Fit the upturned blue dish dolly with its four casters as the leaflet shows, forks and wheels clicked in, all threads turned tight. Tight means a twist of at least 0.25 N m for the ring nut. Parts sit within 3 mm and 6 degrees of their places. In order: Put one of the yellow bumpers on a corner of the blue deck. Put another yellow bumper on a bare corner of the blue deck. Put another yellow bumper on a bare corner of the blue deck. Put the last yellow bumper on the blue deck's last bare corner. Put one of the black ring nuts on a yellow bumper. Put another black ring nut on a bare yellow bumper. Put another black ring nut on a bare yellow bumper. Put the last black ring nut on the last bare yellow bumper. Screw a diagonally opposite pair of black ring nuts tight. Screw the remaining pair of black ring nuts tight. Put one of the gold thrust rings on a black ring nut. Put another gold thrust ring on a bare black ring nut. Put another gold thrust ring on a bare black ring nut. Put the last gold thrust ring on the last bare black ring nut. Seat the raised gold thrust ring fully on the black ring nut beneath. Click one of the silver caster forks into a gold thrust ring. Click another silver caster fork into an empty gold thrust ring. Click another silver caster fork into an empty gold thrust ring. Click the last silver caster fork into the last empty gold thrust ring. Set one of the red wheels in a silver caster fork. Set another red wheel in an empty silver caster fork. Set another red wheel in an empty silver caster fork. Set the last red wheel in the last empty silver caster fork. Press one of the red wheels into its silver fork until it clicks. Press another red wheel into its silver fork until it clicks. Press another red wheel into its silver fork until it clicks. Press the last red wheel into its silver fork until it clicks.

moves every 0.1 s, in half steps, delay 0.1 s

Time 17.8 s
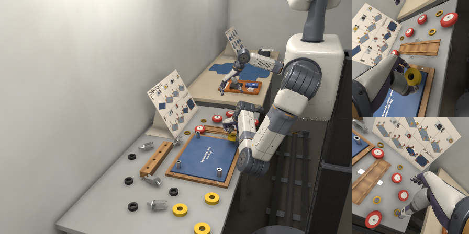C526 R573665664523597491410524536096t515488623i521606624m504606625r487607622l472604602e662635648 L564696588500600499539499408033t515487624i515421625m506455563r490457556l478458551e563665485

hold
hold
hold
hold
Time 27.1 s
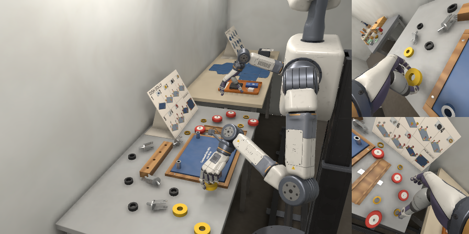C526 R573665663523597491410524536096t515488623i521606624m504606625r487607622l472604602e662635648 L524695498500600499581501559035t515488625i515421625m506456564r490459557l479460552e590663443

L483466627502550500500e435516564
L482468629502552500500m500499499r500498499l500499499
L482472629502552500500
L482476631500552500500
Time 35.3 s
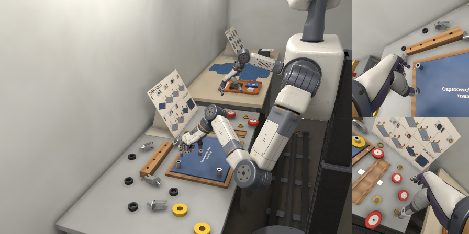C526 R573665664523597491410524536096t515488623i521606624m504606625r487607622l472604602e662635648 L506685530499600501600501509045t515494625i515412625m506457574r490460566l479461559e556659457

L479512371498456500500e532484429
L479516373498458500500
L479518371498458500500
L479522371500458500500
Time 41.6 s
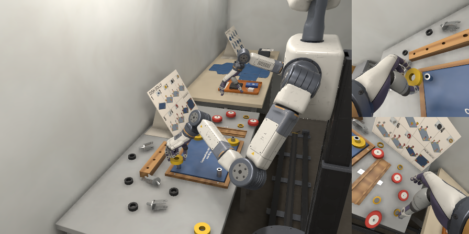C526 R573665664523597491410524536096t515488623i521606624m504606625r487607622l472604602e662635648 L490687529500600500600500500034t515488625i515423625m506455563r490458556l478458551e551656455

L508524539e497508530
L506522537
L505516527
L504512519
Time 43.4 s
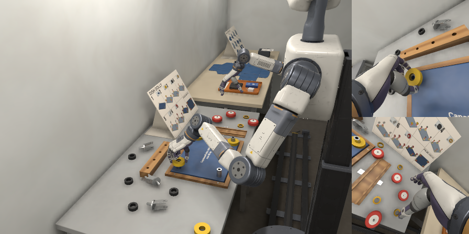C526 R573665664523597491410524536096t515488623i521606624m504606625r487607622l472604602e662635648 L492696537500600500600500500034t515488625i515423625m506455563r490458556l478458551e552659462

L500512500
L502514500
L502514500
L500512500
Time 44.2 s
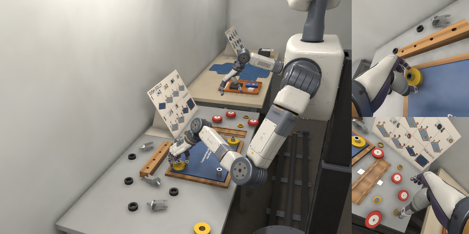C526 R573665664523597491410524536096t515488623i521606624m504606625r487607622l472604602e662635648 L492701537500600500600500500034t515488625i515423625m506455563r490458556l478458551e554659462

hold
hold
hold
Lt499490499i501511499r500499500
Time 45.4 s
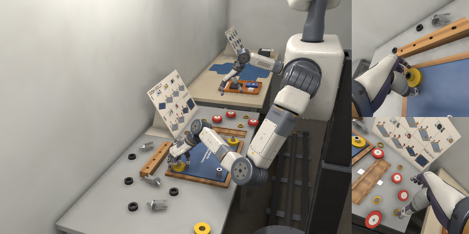C526 R573665664523597491410524536096t515488623i521606624m504606625r487607622l472604602e662635648 L492702537500600500600500500046t515495625i515412626m506456568r490459559l478459554e554660462

Lm500500505r500500504l500500503
Lr500500502l500500502
Lr500500502
L500496500r500500502
L500470500l500500501
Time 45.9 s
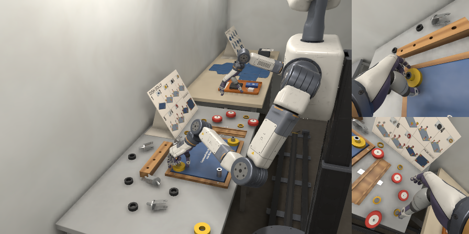C526 R573665664523597491410524536096t515488623i521606624m504606625r487607622l472604602e662635648 L492702537500600500600500500045t515495625i515412626m506456574r490460565l478460558e554660462

L501442492500498500500
L510430461500486500500e495488475
L522440422500472500500l501501501e509492455
L529456392500460500500e527494438
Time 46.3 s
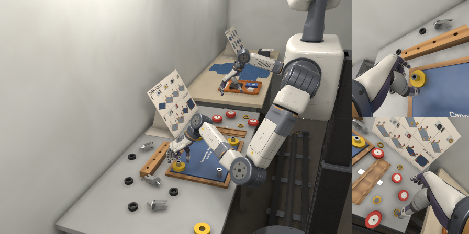C526 R573665664523597491410524536096t515488623i521606624m504606625r487607622l472604602e662635648 L493692533500600500600500506045t515495625i515412626m506456574r490459566l478460559e554658457

L530468383500456500500e535496435
L533478379498454498500
L533484379498456498500
L533490377498454500500
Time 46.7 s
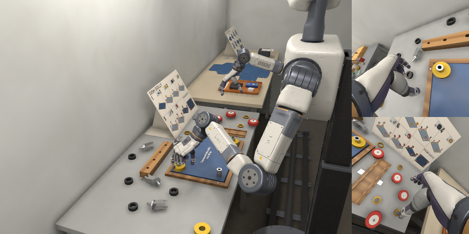C526 R573665663523597491410524536096t515488623i521606624m504606625r487607622l472604602e662635648 L498686513500600501595500530045t515495625i515412626m506456574r490459566l479461560e559657448

L533494375498454500500
L533502377498454500500e555480435
L533508377500454500500e557476436
L533516379500454500500
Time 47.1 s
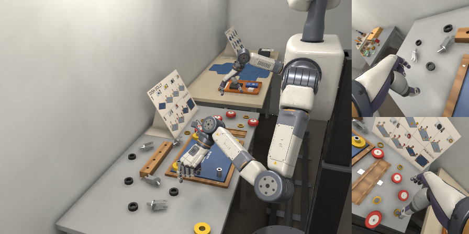C526 R573665664523597491410524536096t515488623i521606624m504606625r487607622l472604602e662635648 L505685490500600500582500557045t515495625i515412626m506456574r490459566l479461560e569655435

L533520377498454500500
L533524381498456500500
L532528383498458500500
L529530394500462498500e556478468
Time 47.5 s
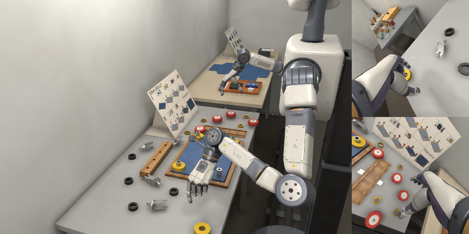C526 R573665664523597491410524536096t515488623i521606624m504606625r487607622l472604602e662635648 L511689464500600500559500581045t515495625i515412626m506456574r490459566l479461560e585649423

L524528408498466498500e547482477
L517520431498474500500e534488485
L513516451498480500500e527494493
L509508475
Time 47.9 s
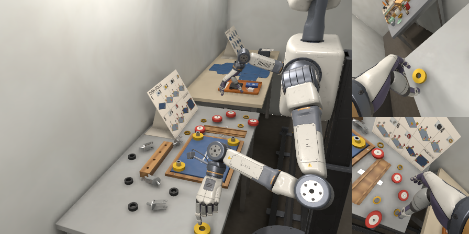C526 R573665663523597491410524536096t515488623i521606624m504606625r487607622l472604602e662635648 L515694448500600500542500591045t515495625i515412626m506456574r490459566l479461560e591647419

L503502490500496500500
hold
hold
hold
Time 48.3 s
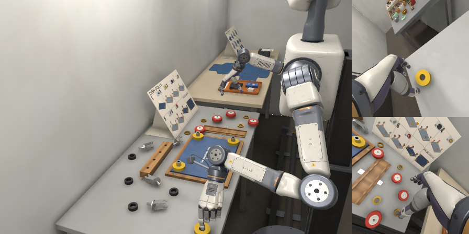C526 R573665664523597491410524536096t515488623i521606624m504606625r487607622l472604602e662635648 L516695445500600500538500593045t515495625i515412626m506456574r490459566l479461560e593646419

L487522505
L479544508
L479556508
L487550505
L494540503
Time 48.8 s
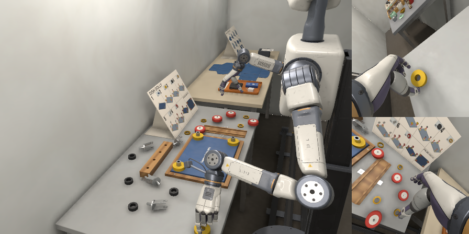C526 R573665664523597491410524536096t515488623i521606624m504606625r487607622l472604602e662635648 L513701446500600500538500593045t515495625i515412626m506456574r490459566l479461560e591649422

L498530502
L500518500
hold
hold
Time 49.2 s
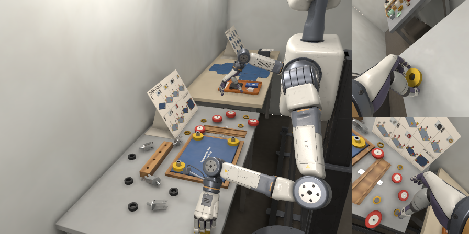C526 R573665663523597491410524536096t515488623i521606624m504606625r487607622l472604602e662635648 L513707447500600500538500593045t515495625i515412626m506456574r490459566l479461560e592651424

hold
Lt500495500i500505500
Lt500489500i500511500
Li500511500
Lt499500500i500501500
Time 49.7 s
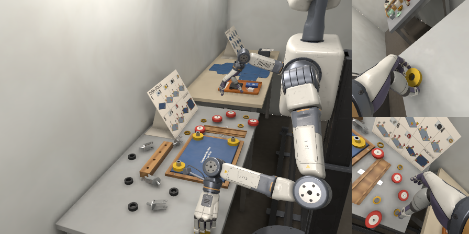C526 R573665664523597491410524536096t515488623i521606624m504606625r487607622l472604602e662635648 L513707446500600500538500593039t515491625i515417626m506456574r490459566l479461560e592651424

Lt500496500i501504500m500500499r500500499l500500499
Lt500491499i501509499m500500497r500500497l500500497
Lt501488499i501512499l501500497
Lt502486498i501514498m500500497r500500497
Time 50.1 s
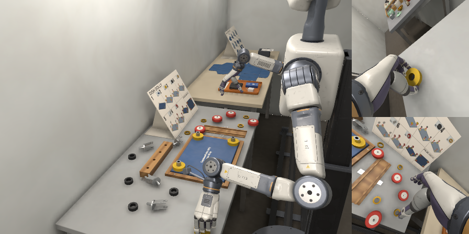C526 R573665664523597491410524536096t515488623i521606624m504606625r487607622l472604602e662635648 L513707446500600500538500593035t515488625i515420626m506456573r490460565l479461559e592651424

Lt502486498i501514498m500500497r500500497l501499497
Lm500500497
Lm500500497r500500497
Lm500500497r500500497l500500498
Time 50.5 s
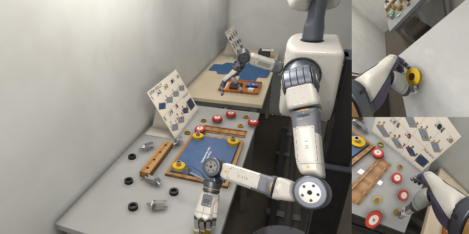C526 R573665664523597491410524536096t515488623i521606624m504606625r487607622l472604602e662635648 L513707446500600500538500593033t515487624i515421625m506456568r490460561l479460555e592651424

L502482504500502500500e495492489
L503450508500506500500m500500497r500499497l500500498e492484481
L510436535500524500500e495478475
L522446579500554500500e497474474
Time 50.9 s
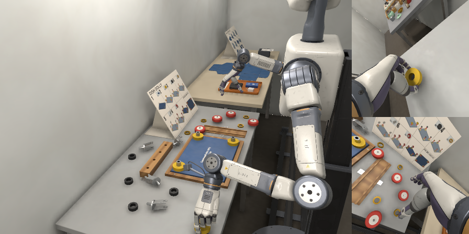C526 R573665663523597491410524536096t515488623i521606624m504606625r487607622l472604602e662635648 L513702447500600500540500592033t515487624i515421625m506456565r490459558l479460553e591650422

L532464618500578500500m500499498r499499499l500499499e493472473
L536474633500588500500e482474476
L536476633500590500500e474478483
L536480633500590500500r500499499l500499499e467486490
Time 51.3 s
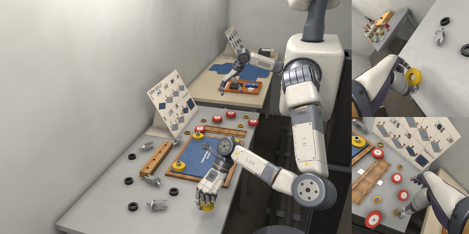C526 R573665664523597491410524536096t515488623i521606624m504606625r487607622l472604602e662635648 L520694472500600499583501555034t515487624i515421625m506455563r490458557l479459552e588644417

L534478634502590500500
L536478634502592500500
L535478630502588500500
L532480616500580500500
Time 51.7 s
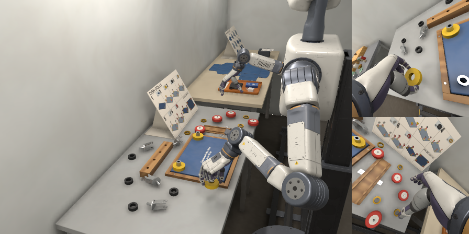C526 R573665663523597491410524536096t515488623i521606624m504606625r487607622l472604602e662635648 L526690494499600499600501507034t516487624i515421625m506455563r490458556l478458551e582644417

L526484599500566498500
L518488574502552498500e460506518
L513492550502534500500e471502511
L506496523502516500500e486498503
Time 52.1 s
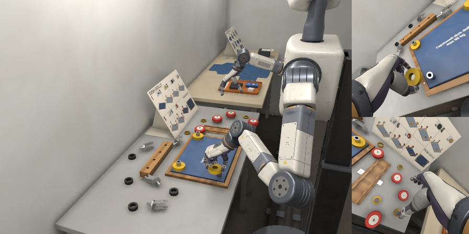C526 R573665664523597491410524536096t515488623i521606624m504606625r487607622l472604602e662635648 L531687512499600499593500464034t516487624i515421625m506455563r490458556l478458551e573646422

hold
hold
hold
hold
hold
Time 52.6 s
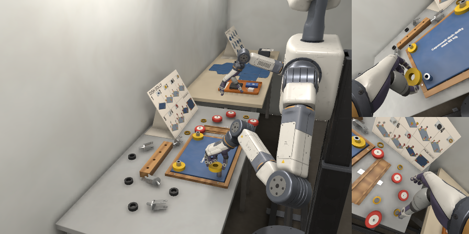C526 R573665664523597491410524536096t515488623i521606624m504606625r487607622l472604602e662635648 L532687513500600500593500462034t516487624i515421625m506455563r490458556l478458551e573646422

hold
L509510513
L519520526
L525524533
L521520528
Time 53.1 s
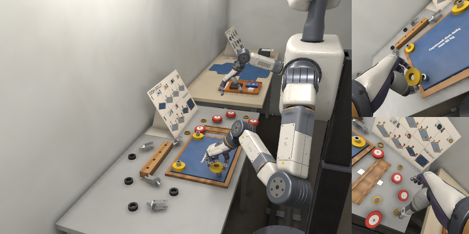C526 R573665663523597491410524536096t515488623i521606624m504606625r487607622l472604602e662635648 L534690516500600500593500462034t516487624i515421625m506455563r490458556l478458551e574648424

L516516522
L512512515
L507506509
hold
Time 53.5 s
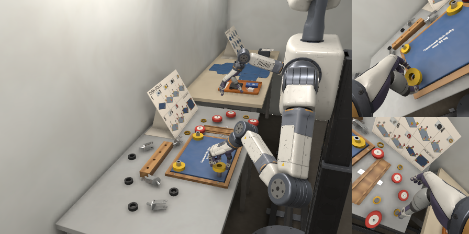C526 R573665664523597491410524536096t515488623i521606624m504606625r487607622l472604602e662635648 L537693520500600500593500462034t516487624i515421625m506455563r490458556l478458551e577653429

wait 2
L498502500
L498508500
L498512500
L500514500
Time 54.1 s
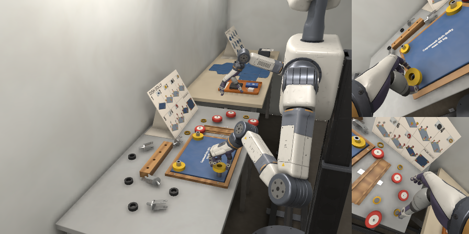C526 R573665664523597491410524536096t515488623i521606624m504606625r487607622l472604602e662635648 L537693520500600500593500462034t516487624i515421625m506455563r490458556l478458551e577653429

L500512500
L500512500
L500512500
L500512500
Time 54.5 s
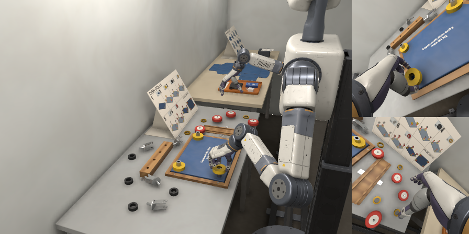C526 R573665664523597491410524536096t515488623i521606624m504606625r487607622l472604602e662635648 L537696520500600500593500462034t516487624i515421625m506455563r490458556l478458551e578653429

L502512500
L502512500
L502512500
L500512500
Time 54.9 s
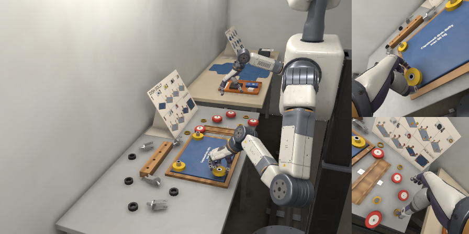C526 R573665664523597491410524536096t515488623i521606624m504606625r487607622l472604602e662635648 L537698520500600500593500462034t516487624i515421625m506455563r490458556l478458551e579653429

L500512500
L500514500
L500512500
L500512500
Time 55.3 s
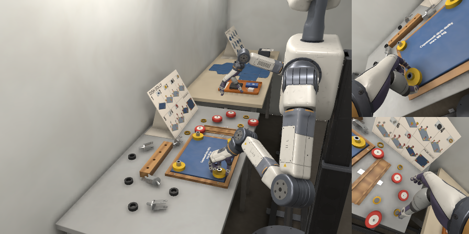C526 R573665664523597491410524536096t515488623i521606624m504606625r487607622l472604602e662635648 L537701520500600500593500462034t516487624i515421625m506455563r490458556l478458551e579654429

L498510500
hold
hold
hold
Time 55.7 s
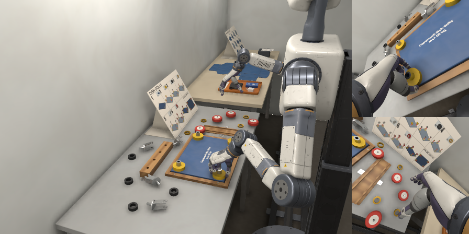C526 R573665664523597491410524536096t515488623i521606624m504606625r487607622l472604602e662635648 L537703520500600500593500462034t516487624i515421625m506455563r490458556l478458551e580654429

Lt501489499i500510499
Lt500496500i500503500
Lt500501500i500499500
Lt500503500i501497500
Lt500505500i500496500
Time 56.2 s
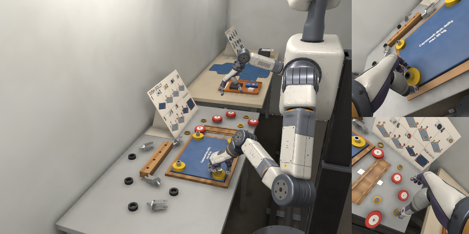C526 R573665664523597491410524536096t515488623i521606624m504606625r487607622l472604602e662635648 L537703520500600500593500462035t515488624i515420626m506455563r490458556l478458551e580654429

hold
Lt500502500i500497500m500501503r500501502l500501501
Lm500500506r500503503l501503503
Lm500500506r500502506l501502505
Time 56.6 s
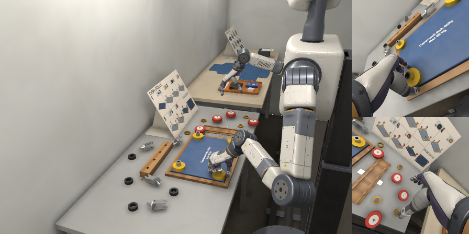C526 R573665664523597491410524536096t515488623i521606624m504606625r487607622l472604602e662635648 L537703520500600500593500462042t515492624i515416626m506456563r490458556l478458551e580654429

Lm500500506r500501504
Lm500500505r500500503l500500503
Lm500501505r500500502l500500503
L500494500r500500502
